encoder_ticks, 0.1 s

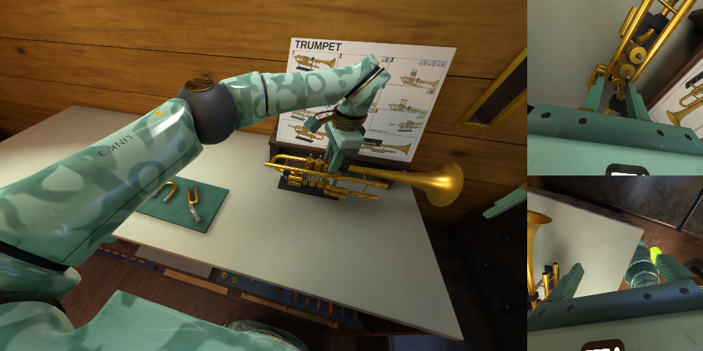R joints 90 79 -66 125 -130 134 -122, 360 -360 240, -1 0 -100, -87 -50 1, 110. L joints 99 -8 -91 52 -124 110 -50, 542 -65 174, 0 0 -100, 96 28 0, 35. Torso joints 329. Base. Head 15 48. Camera 145 20 523, 65 17 -74, 26 -97 0
3076,2946,1300,3471,571,3567,659,110,3179,1956,1015,2634,642,3303,1483,35,329,0,0,2048,2218,2595

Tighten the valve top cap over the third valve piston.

3075,2947,1300,3471,571,3567,658,110,3176,1964,1021,2640,632,3309,1574,35,329,0,0,2048,2216,2595
